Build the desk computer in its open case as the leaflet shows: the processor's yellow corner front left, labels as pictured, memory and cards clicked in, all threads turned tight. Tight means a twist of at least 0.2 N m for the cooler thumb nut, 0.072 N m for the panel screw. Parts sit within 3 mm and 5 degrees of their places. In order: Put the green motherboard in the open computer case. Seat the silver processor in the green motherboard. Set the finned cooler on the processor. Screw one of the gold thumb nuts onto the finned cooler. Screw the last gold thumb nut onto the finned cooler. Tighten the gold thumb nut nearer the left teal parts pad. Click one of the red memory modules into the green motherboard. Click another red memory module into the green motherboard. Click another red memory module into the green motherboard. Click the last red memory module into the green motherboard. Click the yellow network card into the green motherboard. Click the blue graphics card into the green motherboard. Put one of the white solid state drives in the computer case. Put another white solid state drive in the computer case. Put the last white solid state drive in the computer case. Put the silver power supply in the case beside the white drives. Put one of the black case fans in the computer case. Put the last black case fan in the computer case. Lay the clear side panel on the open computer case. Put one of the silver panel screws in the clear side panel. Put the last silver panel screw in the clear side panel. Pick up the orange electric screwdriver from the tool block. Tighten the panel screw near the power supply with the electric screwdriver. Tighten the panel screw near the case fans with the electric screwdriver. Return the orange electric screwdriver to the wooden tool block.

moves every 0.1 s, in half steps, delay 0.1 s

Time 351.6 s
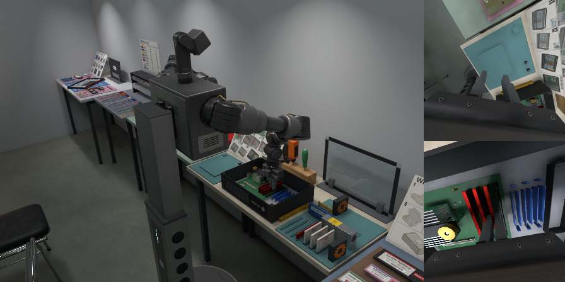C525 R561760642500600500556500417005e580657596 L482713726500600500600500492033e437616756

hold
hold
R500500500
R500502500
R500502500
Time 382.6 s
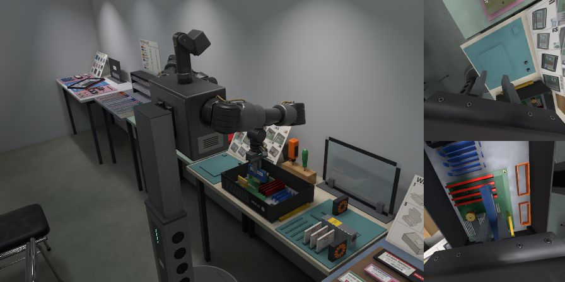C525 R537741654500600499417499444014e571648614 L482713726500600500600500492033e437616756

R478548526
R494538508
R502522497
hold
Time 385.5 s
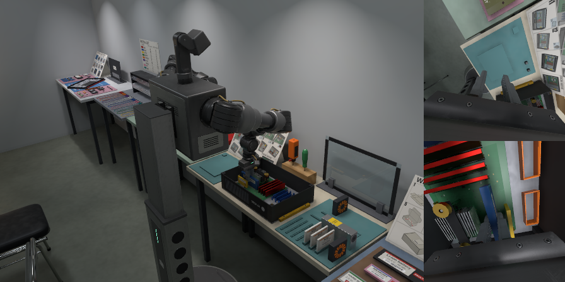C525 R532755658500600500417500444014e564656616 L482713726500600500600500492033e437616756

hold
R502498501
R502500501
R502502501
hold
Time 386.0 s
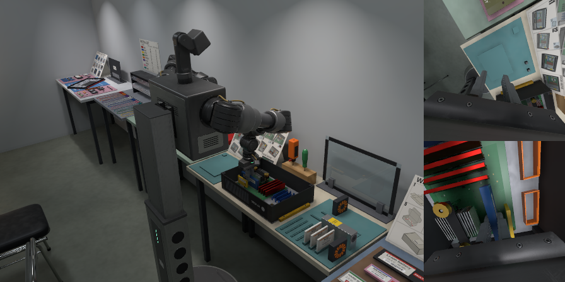C525 R532755658500600500417500444014e564657616 L482713726500600500600500492033e437616756

hold
R502500501500500500510
R502500501500500500508
hold
hold
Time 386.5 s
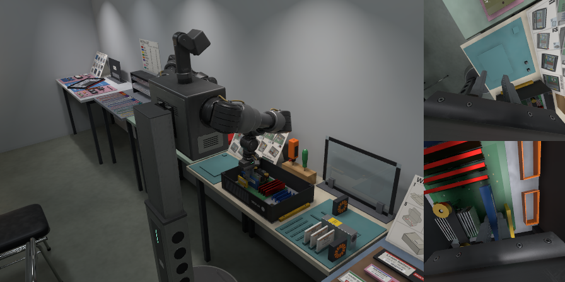C525 R532755658500600500417499444016e564657616 L482713726500600500600500492033e437616756

hold
R499500497
hold
hold
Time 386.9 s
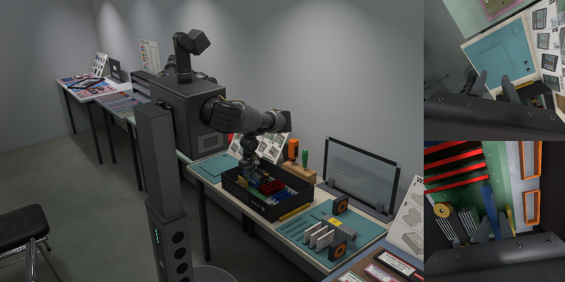C525 R532755658500600500417500444022e564657616 L482713726500600500600500492033e437616756

hold
R500484500
R500462500
R500434500
R504418491500498500493
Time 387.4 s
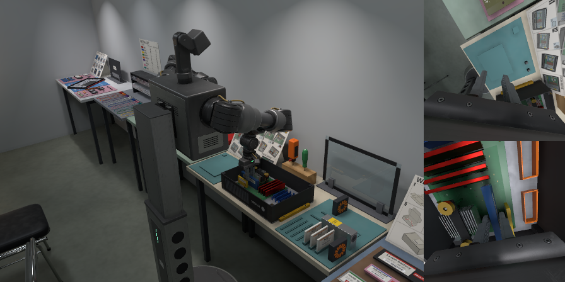C525 R532752658500600500417500444022e565655616 L482713726500600500600500492033e437616756

R519428460500484500500e543442478
R538452425500468500500e559444455
R556474391498456499500e573454426
R562486375499452502500e576468404
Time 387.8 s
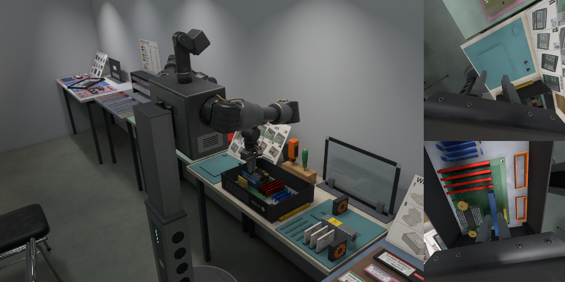C525 R536738651501600500424501436015e574643612 L481713726500600500600500492033e437616756

R565492370499450502500
R565492370499448502500
R566492369498446499500
R565490370498446499500
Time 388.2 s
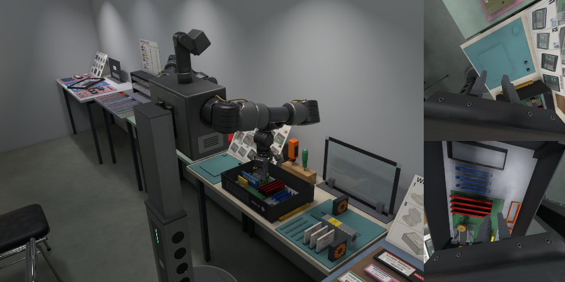C525 R551736623500600500455500411015e592637583 L482713726500600500600500492033e437616756

R565492370497448501500e541472356
R564492372499448502500e526474349
R564492372500448500500e514472341
R562496371500448500500
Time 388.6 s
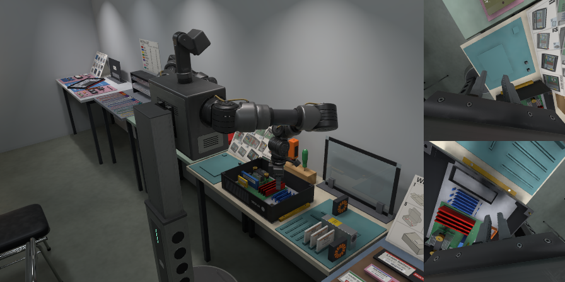C525 R564734597500600500490500400015e598632552 L482713726500600500600500492033e437616756

R563502374500448500500
R564510372500448500500e464500334
R566516373500446500500e450508337
R563520374498448499500e444506357
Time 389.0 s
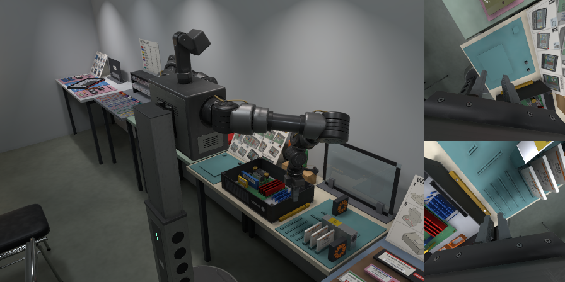C525 R577735571500600500526500404015e592631518 L482713726500600500600500492033e437616756

R557526386498452499500
R546532406500460500500
R531536443500474500500
R513536477
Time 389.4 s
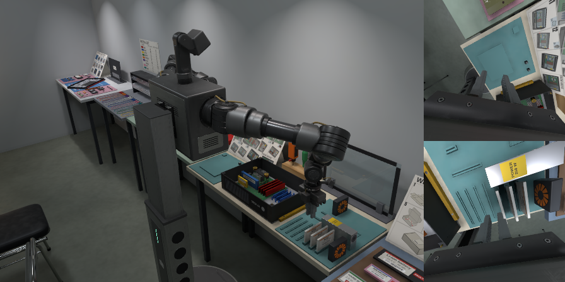C525 R587739551500600500552500415015e584631503 L482713726500600500600500492033e437616756

R503522499
R500508500
hold
R500500500
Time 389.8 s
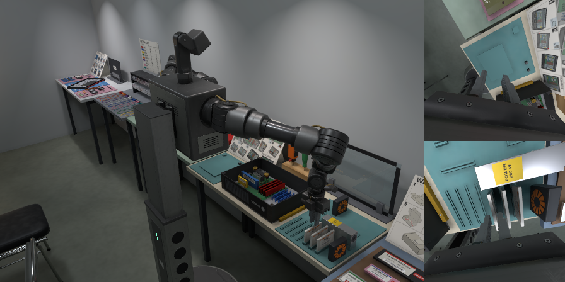C525 R589744548500600500556500417015e584633503 L482713726500600500600500492033e437616756

hold
R499502502
R494508501
R493520500
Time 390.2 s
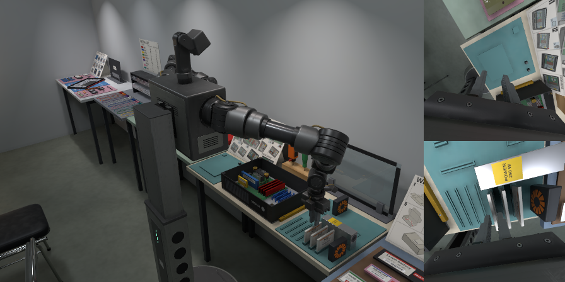C525 R589745548500600500556500417015e584633503 L482713726500600500600500492033e437616756

R496536499
R498542499e499532509
R500538500
R500528500
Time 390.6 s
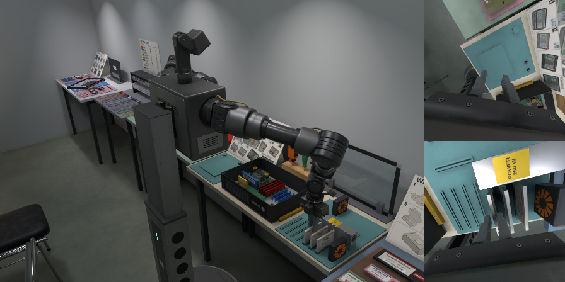C525 R588752548500600500556500417015e584639505 L482713726500600500600500492033e437616756

R500518500
R500510500
hold
hold
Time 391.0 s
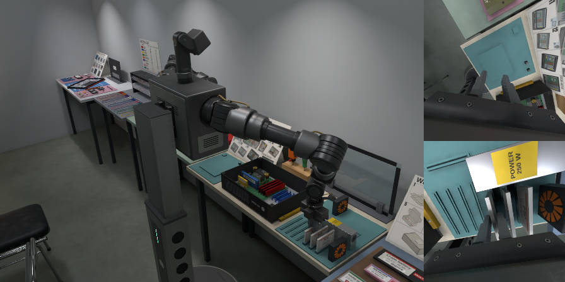C525 R588755548500600500556500417015e584640505 L482713726500600500600500492033e437616756

hold
R498500499500500500485
hold
hold
hold
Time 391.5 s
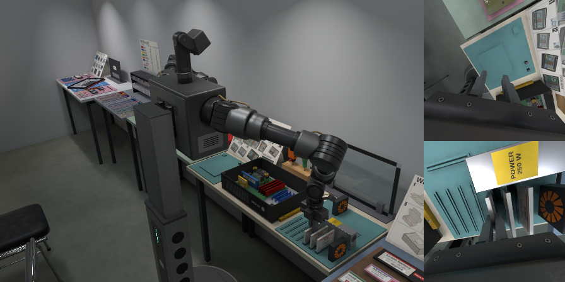C525 R588755548500600500556500417006e584641505 L482713726500600500600500492033e437616756

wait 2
R500462500
R500426500
R500406500
R497408501
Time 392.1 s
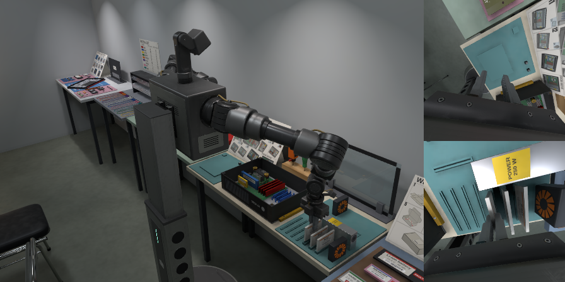C525 R588748548500600500556500417006e583637502 L482713726500600500600500492033e437616756

R499406502
R500414500
R501444498
R500478500
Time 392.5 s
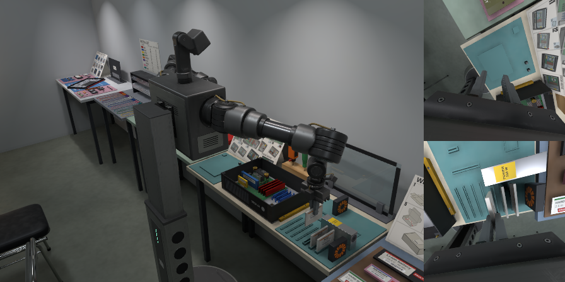C525 R588730548500600500556500417006e580629496 L482713726500600500600500492033e437616756

R500496500
hold
hold
R496500521e516494520
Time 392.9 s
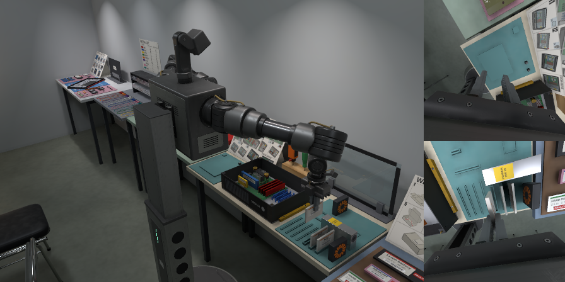C525 R588727548500600500556500417006e580628496 L482713726500600500600500492033e437616756

R489500545
R482500582
R476500609
R472500628
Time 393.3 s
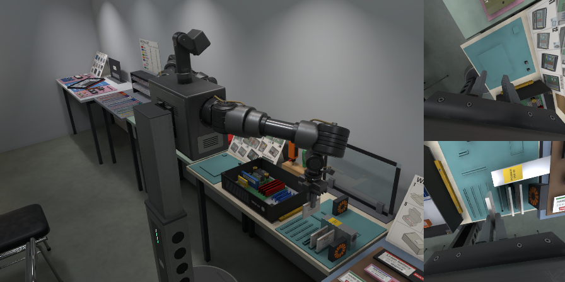C525 R586727556500600500556500417006e585628504 L482713726500600500600500492033e437616756

R469500633
R469500633e542508646
R468500630e529508647
R472512625e515516643
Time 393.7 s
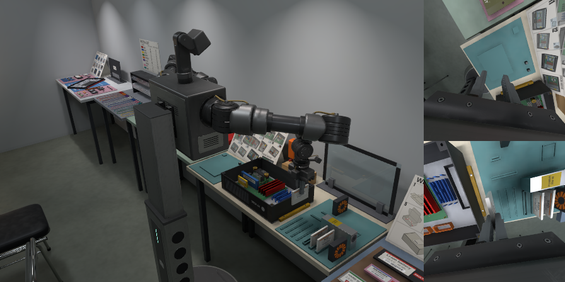C525 R580727583500600500556500417006e596630532 L482713726500600500600500492033e437616756

R471528623e504528635
R473546619e492540627
R474560615e481548622
R474564610
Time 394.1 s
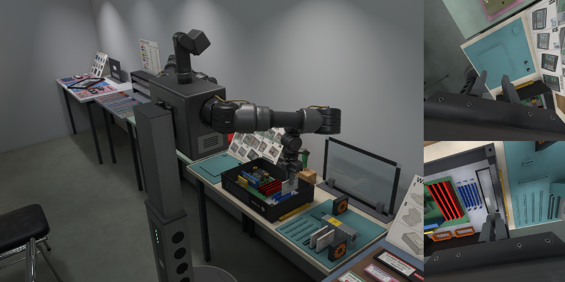C525 R574733608500600499556500417006e597635560 L482713726500600500600500492033e437616756

R475562606
R482548582
R488534557
R497516527
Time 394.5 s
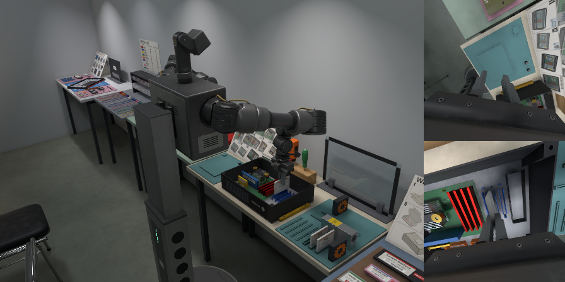C525 R569745629500600499556500417006e590645581 L482713726500600500600500492033e437616756

R500504507501502498500
hold
hold
hold
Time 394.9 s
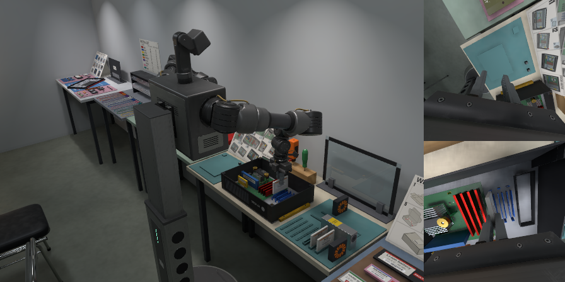C525 R569747633500600500555500417006e589647585 L482713726500600500600500492033e437616756

R498508499
R497516498
R498520496
R499518497
